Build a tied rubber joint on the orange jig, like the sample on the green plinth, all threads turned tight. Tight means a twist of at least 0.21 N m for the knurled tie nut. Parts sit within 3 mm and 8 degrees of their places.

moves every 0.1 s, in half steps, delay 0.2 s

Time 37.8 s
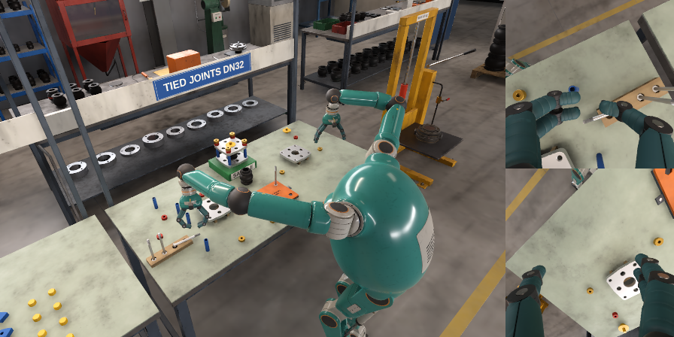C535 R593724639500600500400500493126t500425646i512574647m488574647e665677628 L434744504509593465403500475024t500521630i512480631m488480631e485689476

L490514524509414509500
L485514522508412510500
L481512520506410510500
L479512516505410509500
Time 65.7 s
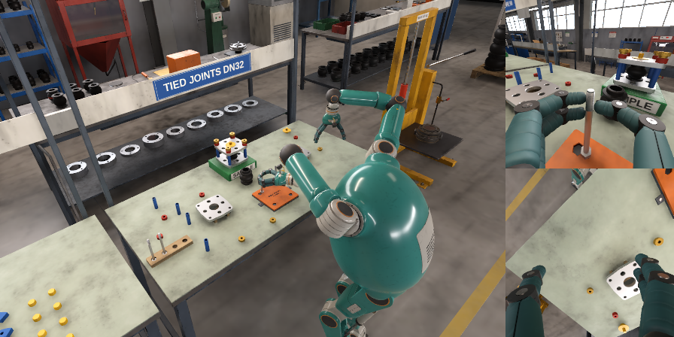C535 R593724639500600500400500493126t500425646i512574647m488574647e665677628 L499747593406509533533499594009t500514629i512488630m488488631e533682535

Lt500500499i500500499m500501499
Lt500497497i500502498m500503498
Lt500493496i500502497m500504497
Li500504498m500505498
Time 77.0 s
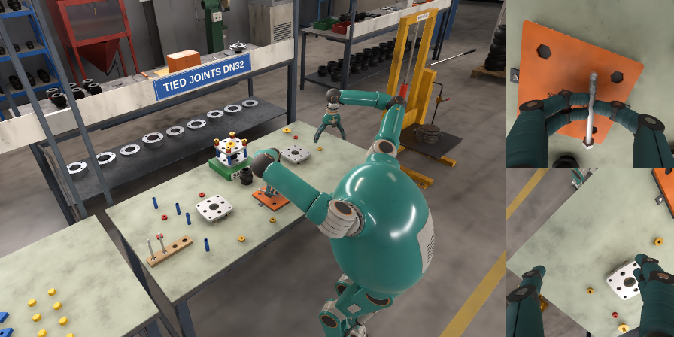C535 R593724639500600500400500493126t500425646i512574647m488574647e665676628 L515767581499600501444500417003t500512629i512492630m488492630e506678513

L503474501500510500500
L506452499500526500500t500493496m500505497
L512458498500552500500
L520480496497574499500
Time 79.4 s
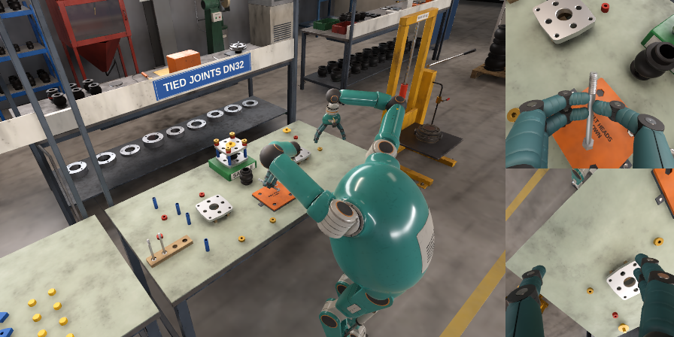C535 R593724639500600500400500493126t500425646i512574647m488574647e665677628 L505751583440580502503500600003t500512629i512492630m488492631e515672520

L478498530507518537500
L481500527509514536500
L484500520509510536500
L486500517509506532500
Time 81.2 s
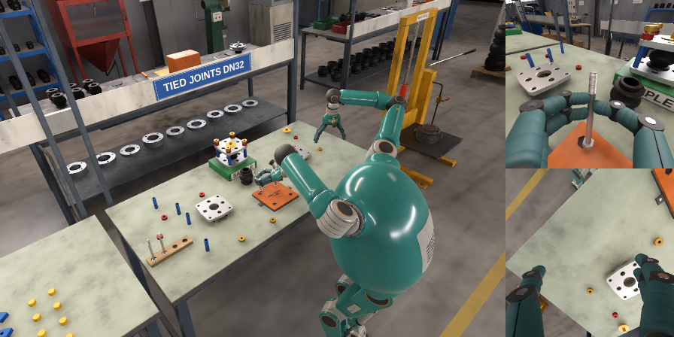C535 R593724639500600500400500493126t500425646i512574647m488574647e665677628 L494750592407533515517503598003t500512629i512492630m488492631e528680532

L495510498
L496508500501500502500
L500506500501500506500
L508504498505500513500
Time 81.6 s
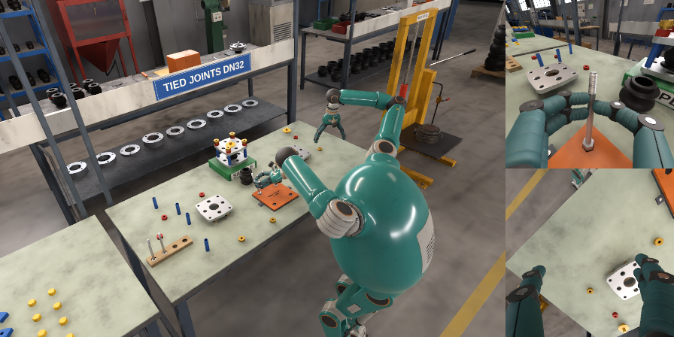C535 R593724639500600500400500493126t500425646i512574647m488574647e665677628 L492753591406532509511505599003t500512629i512492630m488492631e529684533

L513502495507500521500
L518504495509500525500
L517506493509500525500
L515504494507500521500
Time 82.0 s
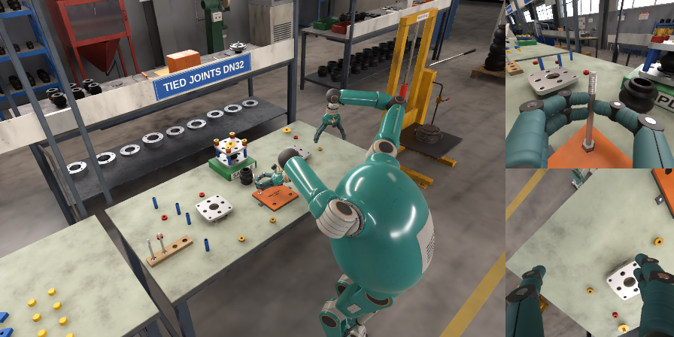C535 R593724639500600500400500493126t500425646i512574647m488574647e665677628 L494753590403520510511503599003t500512629i512492630m488492630e532687535

L511504496505500513500
L506504499504500507500
hold
hold
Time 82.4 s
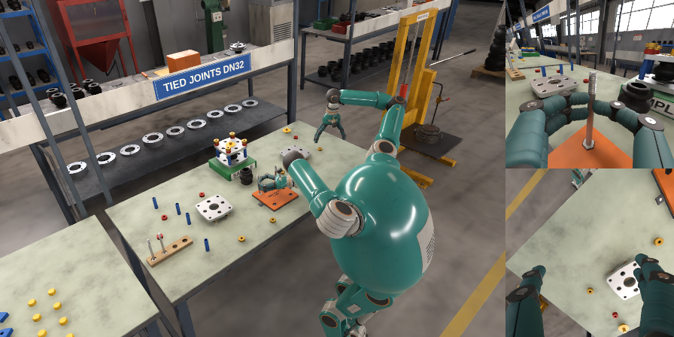C535 R593724639500600500400500493126t500425646i512574647m488574647e665677628 L497753589401506511511499599003t500512629i512492630m488492630e537693538

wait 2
Lt500496498i500502499m500503499
Lt500500501i500501500m500501500
Lt500502500i500498500m500498500
Lt500503500i500497500m500497500
Lt500504499i500495500m500495500
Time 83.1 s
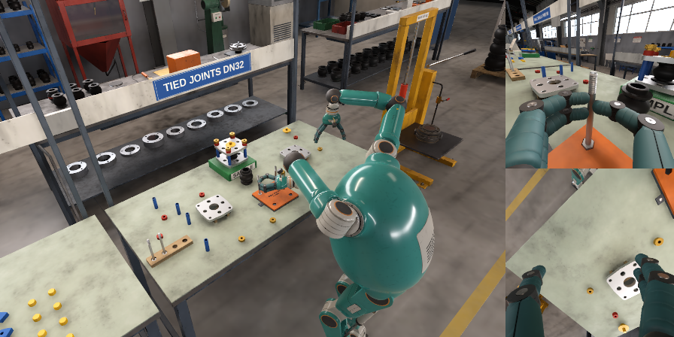C535 R593724639500600500400500493126t500425646i512574647m488574647e665677628 L497753589401505511511498599003t500512629i512492630m488492631e537693538

Lt500508500i500489500m500489500
hold
Lm500493500
hold
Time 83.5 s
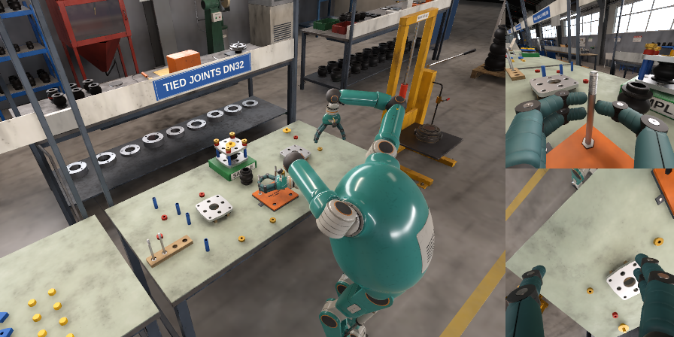C535 R593724639500600500400500493126t500425646i512574647m488574647e665677628 L497754589401506511511499599012t500517629i512487630m488487631e537693538

hold
hold
hold
hold
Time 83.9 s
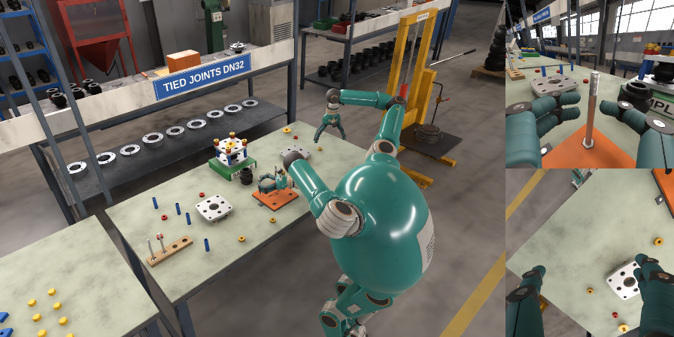C535 R593724639500600500400500493126t500425646i512574647m488574647e665677628 L497754589401506511511499599024t500521629i512480630m488480631e537693538

hold
hold
hold
hold
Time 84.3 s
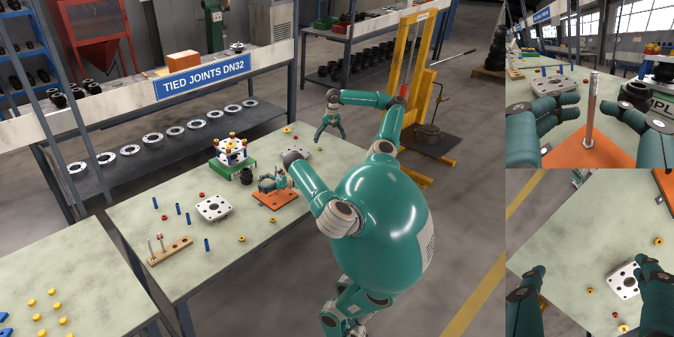C535 R593724639500600500400500493126t500425646i512574647m488574647e665677628 L497754589401506511511499599024t500522629i512480630m488480631e537693538

hold
hold
hold
hold
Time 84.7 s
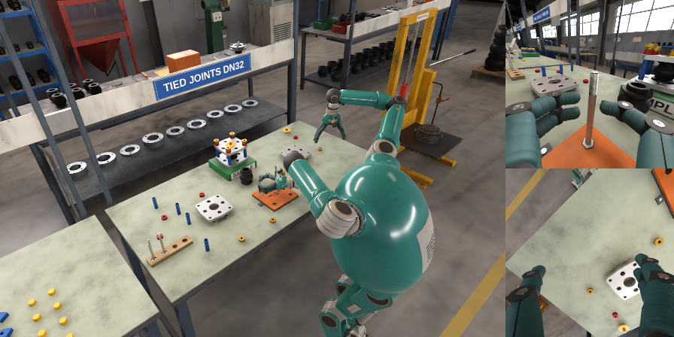C535 R593724639500600500400500493126t500425646i512574647m488574647e665677628 L497754589401506511511499599024t500522629i512480630m488480631e537693538

hold
hold
hold
R487498480490504499500t500508500i500492500m500492500 L500470500
R470498457479510500500t500512500i500488500m500488500 L500438500e501442493
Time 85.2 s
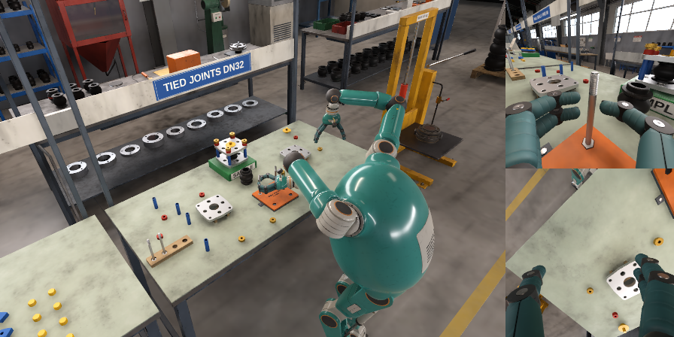C535 R593724639500600500400500493126t500425646i512574647m488574647e665677628 L497754589401506511511499599024t500522629i512480630m488480631e537693538

R452496435470514500500t500511500i500489500m500489500 L497414499
R441496423463516500500t500509499i500490499m500490499 L495408496498500497500
R434494418460518502500t500507500i500489500m500489500 L482418480498498485500
R429496418458518503500t500506500i500489500m500489500 L468440463498496471500
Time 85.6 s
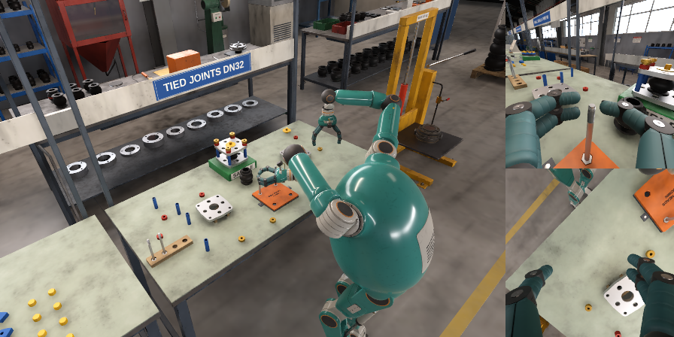C535 R585723628500599484400500501108t500437646i512562647m488562647e660676630 L497740589401506511511499599024t500522629i512480630m488480631e537683537

R424496421459518504500t500506500i500488500m500488500 L460462453496496463500
R419496424460518506500t500507500i500489498m500489498e449494510 L458478448496496459500
R415498428461518508500t500507500i500489494m500489494e448494508 L459486443497494458500
R412498432459518509500t500508500i500488488m500488488 L464484440498492460500
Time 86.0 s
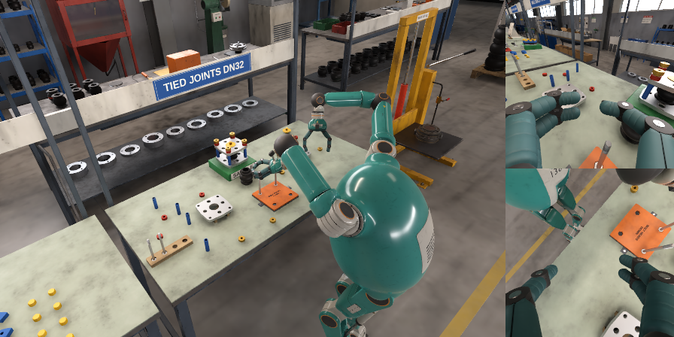C535 R569722610494589455401500514087t500444646i512549647m488549647e649674633 L490729580404528508508499600024t500522629i512480630m488480631e528665526

R411504439460518511500t500508499i500488486m500488486 L469486435498490460500
R408508446461518512500t500509495i500489489m500489489 L473486430498488460500
R404512450461518512500t500509491i500489494m500489494 L474484425500486459500
R402516456460518515500t500510488i500490498m500490498e446554514 L479484420500484459500
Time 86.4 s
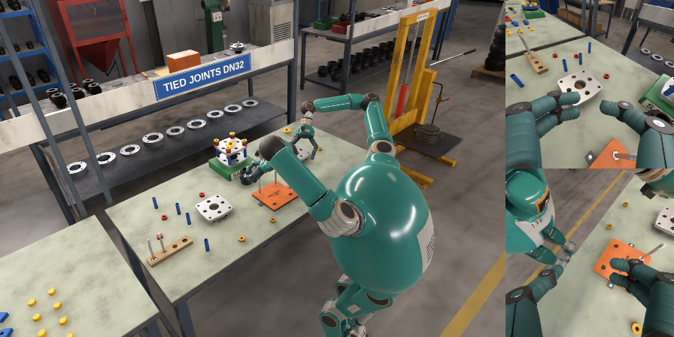C535 R550721595481572433404500527063t500453645i512533634m488533634e636675635 L483727567417556502502499600024t500522629i512480630m488480631e514656508

R402516463461520517500t500512488i500494500m500494500e447576516 L481484417500482459500
R403516469464520518500t500510492i500495500m500495500e449594512 L485484415503480460500e471492402
R404516475464518518500t500508496i500496500m500496500e449606508 L485484408505474460500e474496400
R405514482463518520500t500506499i500497500m500497500e451614498 L488482404506470462500e480502399
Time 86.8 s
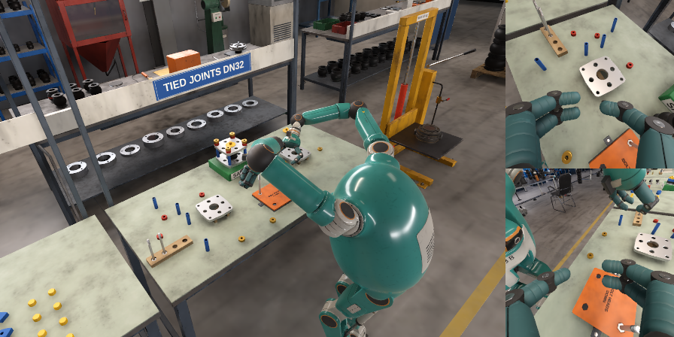C535 R528724586465548419408500540039t500467632i512523631m488523631e624686638 L480724549438578494489499599024t500522629i512480630m488480631e504652486

R411518488465518519500t500505500e453616489 L489488401509464463500e483510400
R420514492469518519500t500504500e460608481 L489488401510458465500
R440510495478514514500t500505498i500498499m500498499e468586479 L487492398512452468500
R462508498485508510500t500503500i500500499m500500499e479562482 L482494393514446472500
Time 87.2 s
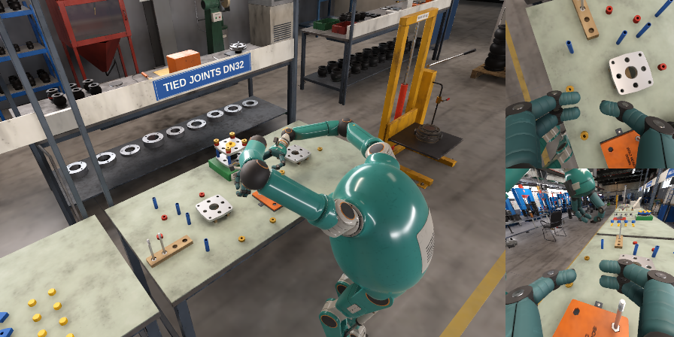C535 R508726582450520416414500551028t500475630i512520631m488520631e612709638 L478722528465593489466499594024t500522629i512480630m488480631e499652464

R481504499t500503499i500497499m500497499e490534490 L474496391516438475500
R493500499498502501500t500501500i500501500m500501500 L467496388516430480500
Rt500501500 L461498384516424484500
L456498383515420490500
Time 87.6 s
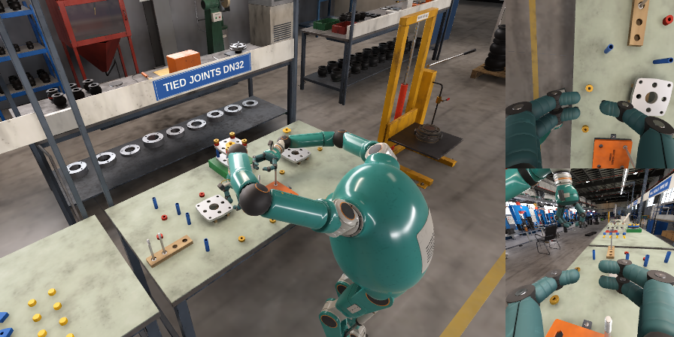C535 R500727582445509417417500555023t500478629i512519630m488519630e607723634 L474720505490599491430499571024t500522629i512480630m488480631e499658441

L454498388510422494500
L458498400505430497500
L467498424502446499500
L477500451500464500500
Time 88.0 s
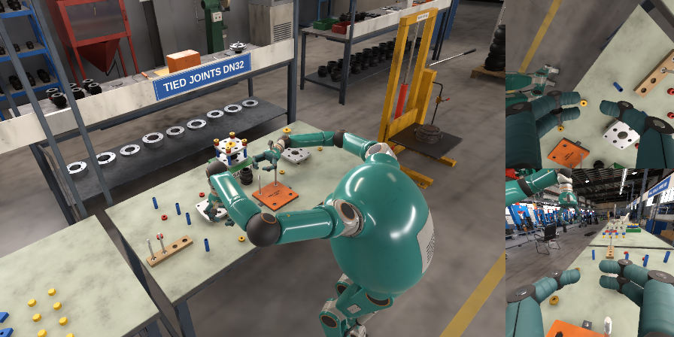C535 R500727581445509417417500555024t500479629i512520630m488520630e607723634 L466720480500600499402500521024t500522629i512480630m488480631e504667420

L489500476500482500500
hold
hold
hold
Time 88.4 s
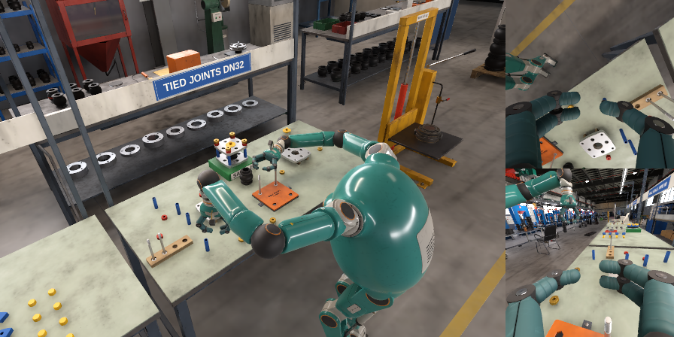C535 R500727581445509417417500555024t500479629i512520630m488520630e607723634 L462720471501600500400501497024t500522629i512480630m488480631e507672413

L500500500
hold
B500501500
B501503499
B501505499
B501508498
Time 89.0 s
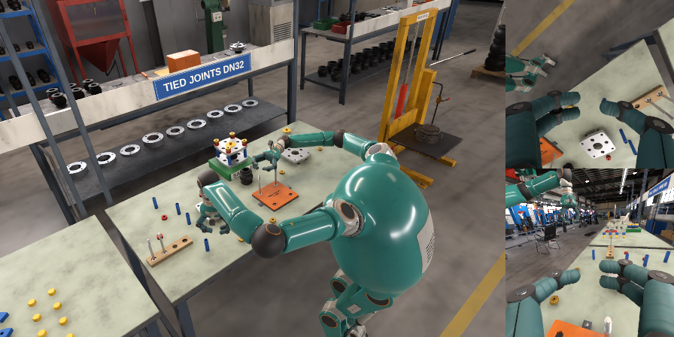C535 R500727581445509417417500555024t500479629i512520630m488520630e607723634 L462720471500600500400500498024t500522629i512480630m488480631e507672413

B501510498
B501512497
B502514497
B502516496
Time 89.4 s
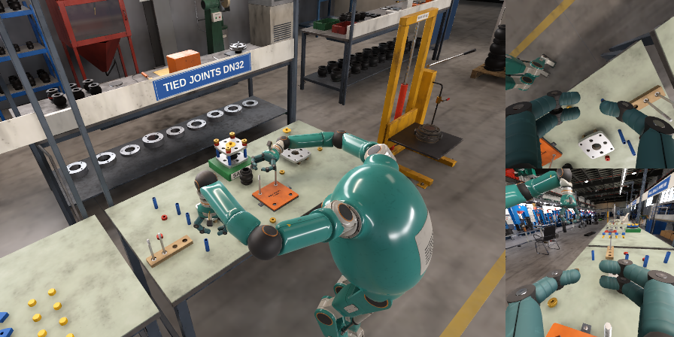C535 R498727580444509417417500556024t500479629i512520630m488520630e606723632 L459720470500600500400500498024t500522629i512480630m488480631e505672411

B502518496
B502520496
B503522495
B503523494
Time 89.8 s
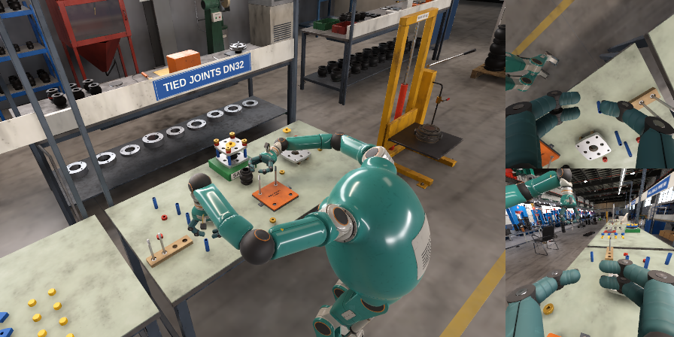C535 R495727576444509418418500557024t500479629i512520630m488520630e603723627 L454720466500600500400500500024t500522629i512480630m488480631e499672407

B503525494
B503527494
B504529494
B504530493
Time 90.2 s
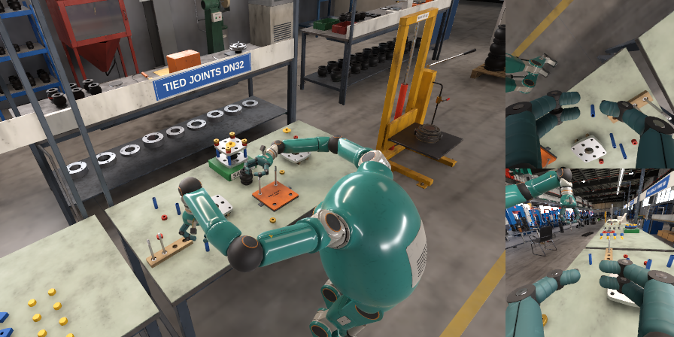C535 R489727570442509419419500558024t500479629i512520630m488520630e598723620 L447720461500600500400500501024t500522629i512480630m488480631e491672402

B504532493
B504533492
B504534492
B504535492
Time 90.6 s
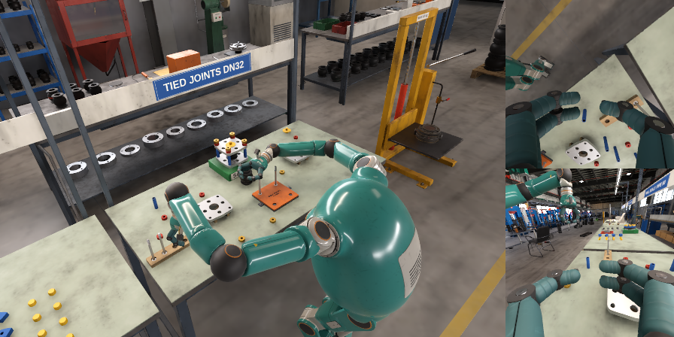C535 R482727563441509420420500560024t500479629i512520630m488520630e591723610 L438720455500600500400500503024t500522629i512480630m488480631e480672394

B505536492
B505537492
B505538491
B505539491
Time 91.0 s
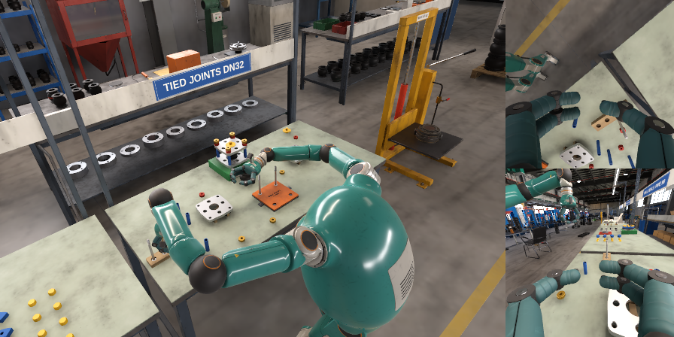C535 R473727554439509422421500562024t500479629i512520630m488520630e584723599 L426720448500600500400500506024t500522629i512480630m488480631e468672386

B505540491
B505540491
B505540491
B505540491
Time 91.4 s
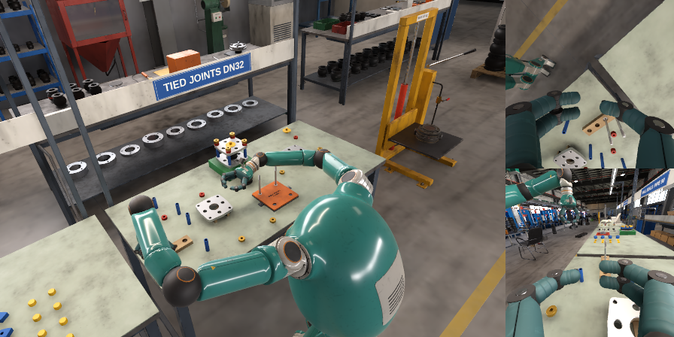C535 R463727546437509423423500564024t500479629i512520630m488520630e575723587 L414720440500600500400500508024t500522629i512480630m488480631e453672377

B505541491
B505541491
B505541491
B506540490
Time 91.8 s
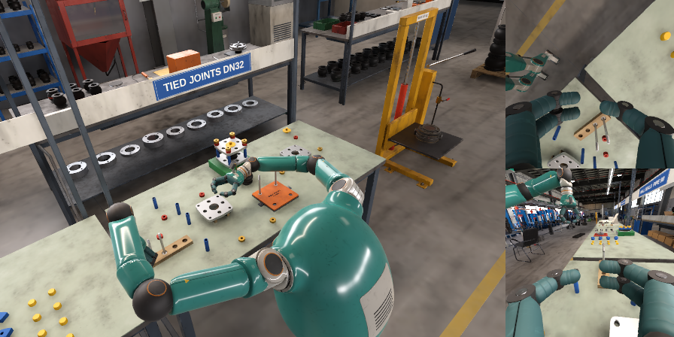C535 R453727537434509425425500566024t500479629i512520630m488520630e566723575 L400720432500600500401500511024t500522629i512480630m488480631e438672369

B506540490
B505540491
B504539492
B505538492
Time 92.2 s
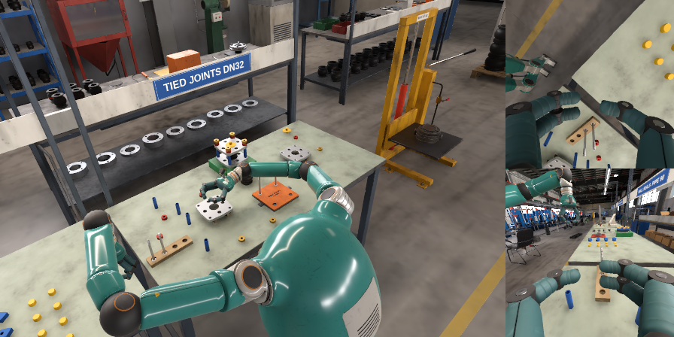C535 R442727528432509427427500568024t500479629i512520630m488520630e556723563 L386720425500600500401500514024t500522629i512480630m488480631e422672361

B505537491
L499500503 B505537491
B504536492
B504534492
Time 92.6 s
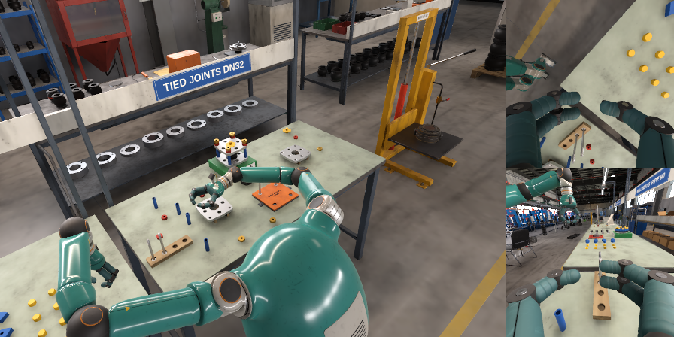C535 R431727520431509429428500570024t500479629i512520630m488520630e546723552 L373720418500600500401500516024t500522629i512480630m488480631e407672353

R502500499 B504533492
B504532493
B504531493
B504529494
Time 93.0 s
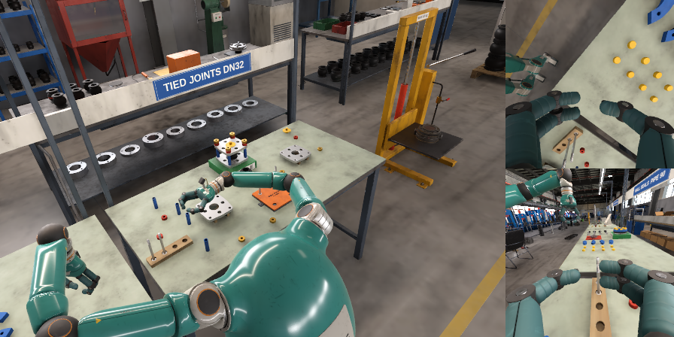C535 R422727513429509430430500572024t500479629i512520630m488520630e537723542 L361720413500600500402500519024t500522629i512480630m488480631e394672347

B504527494
B503526494
B503524494
B503522495
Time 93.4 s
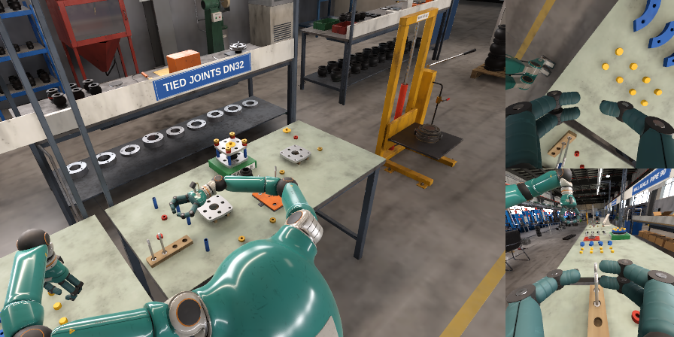C535 R413727507427509432432500573024t500479629i512520630m488520630e529723534 L350720408500600500402500521024t500522629i512480630m488480631e382672342

B502520496
B502519496
B502517496
B502514496
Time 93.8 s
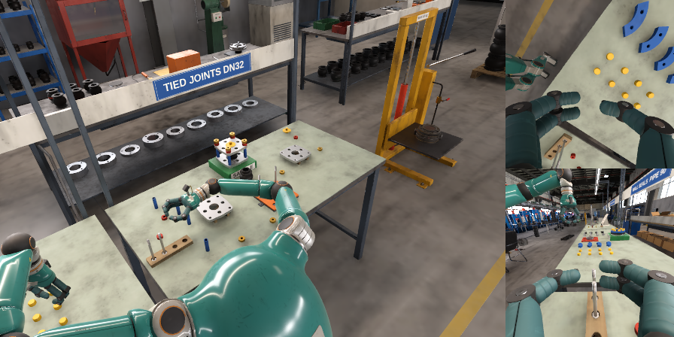C535 R407727503426509433433500574024t500479629i512520630m488520630e523723528 L342720405500600500403500522024t500522629i512480630m488480631e373672338

B501512497
B501510498
B501508498
B501506499
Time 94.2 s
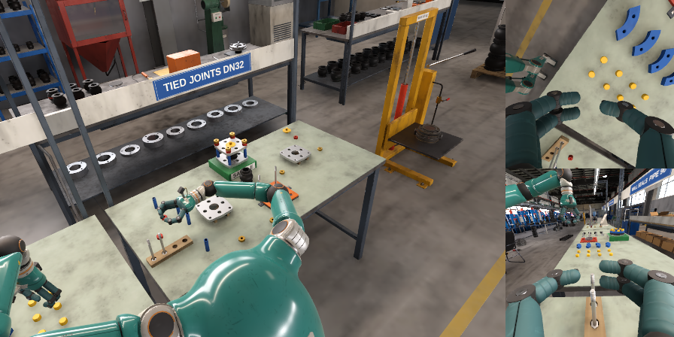C535 R402727500426509434434500575024t500479629i512520630m488520630e519723524 L337720403500600500403500523024t500522629i512480630m488480631e367672335

B501504499
hold
hold
hold
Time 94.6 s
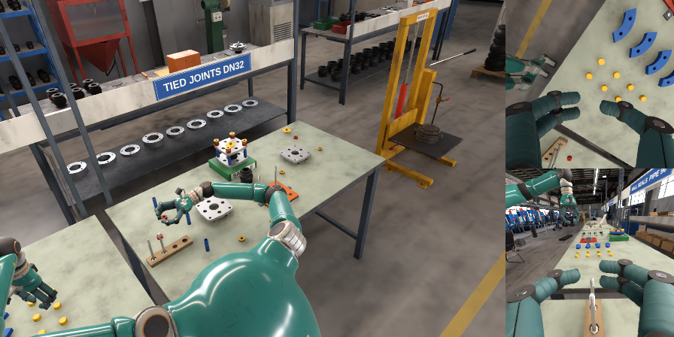C535 R401727499425509434434500575024t500479629i512520630m488520630e518723522 L335720402500600500403500524024t500522629i512480630m488480631e364672334

R502524499
R500550500e499544487
R501568502e497566479
R502570503e495570475
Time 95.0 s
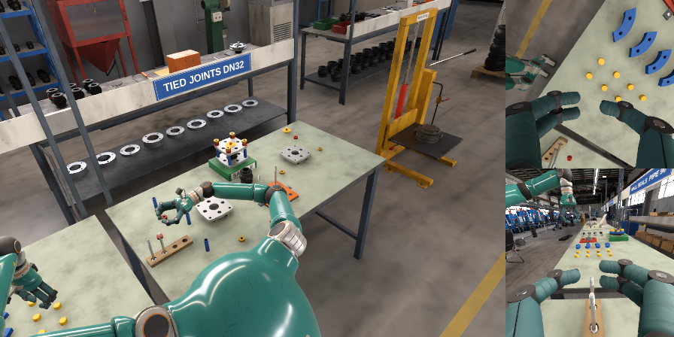C535 R401729499425509434434500575024t500479629i512520630m488520630e518724522 L335720402500600500403500524024t500522629i512480630m488480631e364672334

R503560501e496558477
R500540500e497542481
R500518500e498526488
R500510500e498516492
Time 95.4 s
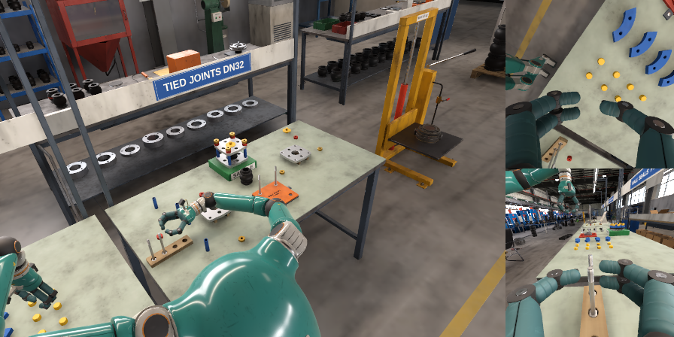C535 R401743499425509434434500575024t500479629i512520630m488520630e517738517 L335720402500600500403500524024t500522629i512480630m488480631e364672334

hold
hold
hold
R490514494
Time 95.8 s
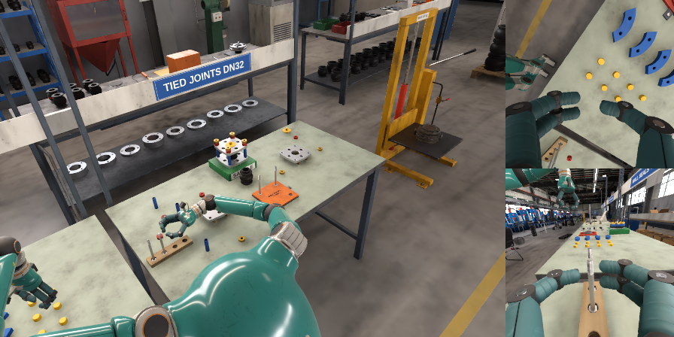C535 R401746499425509434434500575024t500479629i512520630m488520630e516742515 L335720402500600500403500524024t500522629i512480630m488480631e364672334

R480526488500502500500
R477524483
R480512484
R487502489
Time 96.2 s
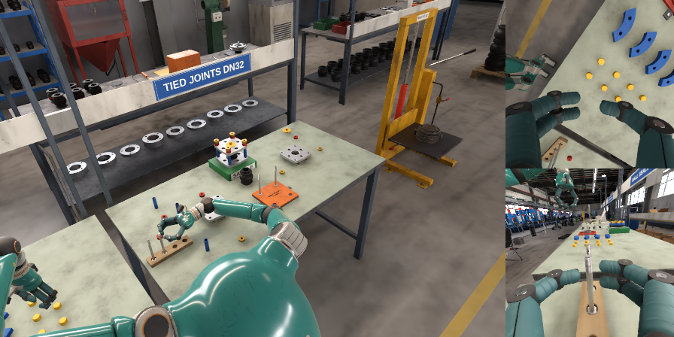C535 R398749497425509435434500575024t500479629i512520630m488520630e514743514 L335720402500600500403500524024t500522629i512480630m488480631e364672334

R495500496
hold
Rt500504500i500496500m500496500
Rt500505500
Ri500496500m500496500
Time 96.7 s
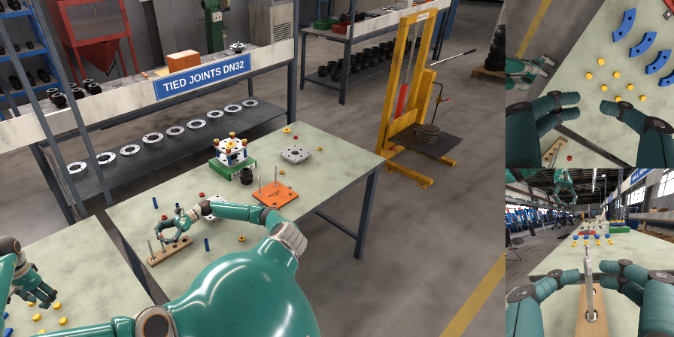C535 R396750496425509435434500576024t500479629i512520630m488520630e512744513 L335720402500600500403500524024t500522629i512480630m488480631e364672334

Rt500503500i500496500m500496500
Rt500503500i500496500m500496500
Ri500496500m500496500
Rt500503500i500496500m500496500
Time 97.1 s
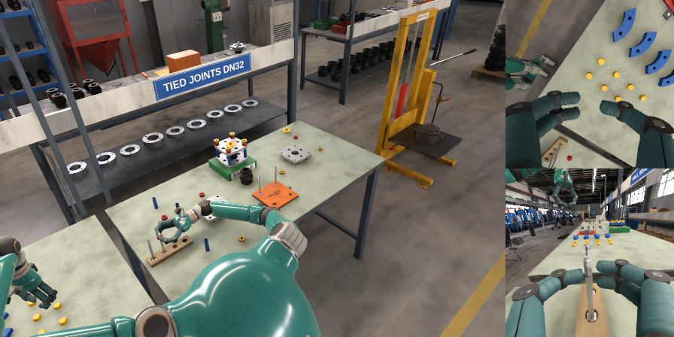C535 R396750496425510435434500576015t500484629i512516630m488516630e512744513 L335720402500600500403500524024t500522629i512480630m488480631e364672334

Rt500503500i500496500m500496500
Rt500504500i500496500m500496500
Rt500501500i500496500m500496500
Rt500500499i500499500m500500501
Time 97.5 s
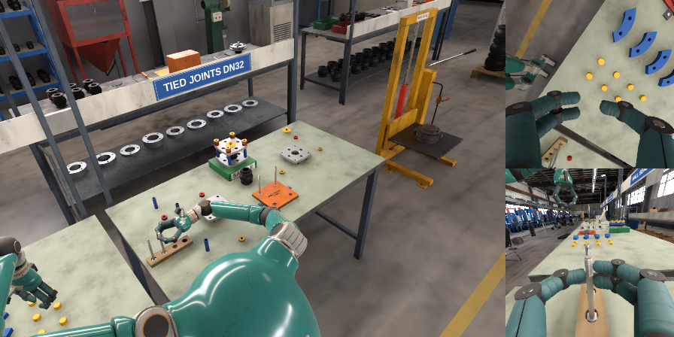C535 R396750496425510435434500576008t500487630i512511630m488511630e512744513 L335720402500600500403500524024t500522629i512480630m488480631e364672334

Rt500502498i500498499m500499499
Rt500505497i500497498m500497498
Rt500506496i500496497m500496497
hold
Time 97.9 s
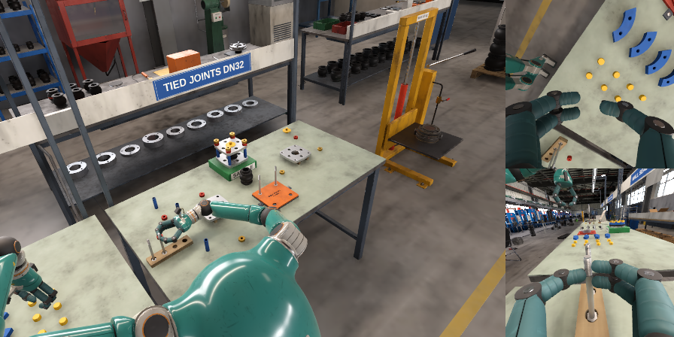C535 R396750496425510435434500576006t500487630i512510631m488510631e512744513 L335720402500600500403500524024t500522629i512480630m488480631e364672334

Rt500506497i500495497m500495497
Ri500495498m500495498
Rt500505498
hold
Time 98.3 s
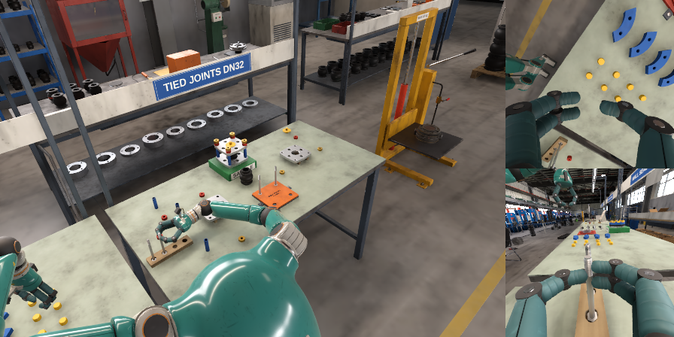C535 R396750496425510435434500576004t500489628i512510630m488509630e512744513 L335720402500600500403500524024t500522629i512480630m488480631e364672334

R500496500
R505472502500502500500
R515448506500504500500
R551448518502510499500
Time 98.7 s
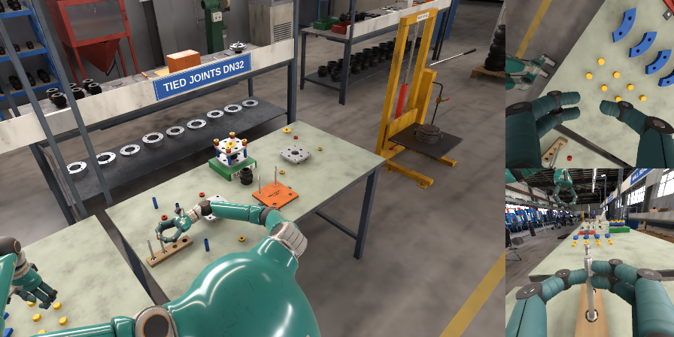C535 R396750496425510435434500576004t500489629i512509630m488509630e512744513 L335720402500600500403500524024t500522629i512480630m488480631e364672334

R589464528503516496500e611466519
R614482533504520495500e636464507
R620490534503522496500e637476488
R617496538503522496500e633482472
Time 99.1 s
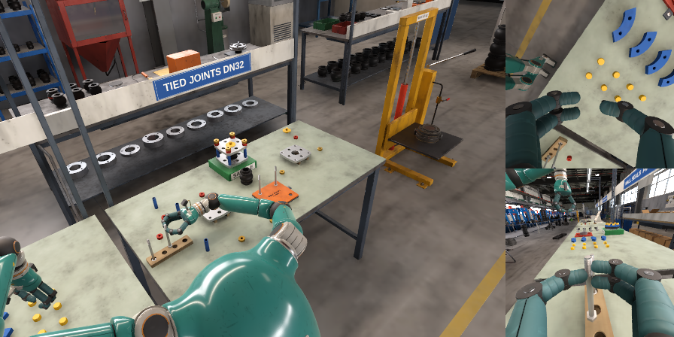C535 R406741499420511441440500580003t500489629i512509630m488509630e526739517 L335720402500600500403500524024t500522629i512480630m488480631e364672334

R616498541502522495500e625484461
R614494544502522495500e615482452
R614498549502522495500e606488444
R611498553502522495500e595492440
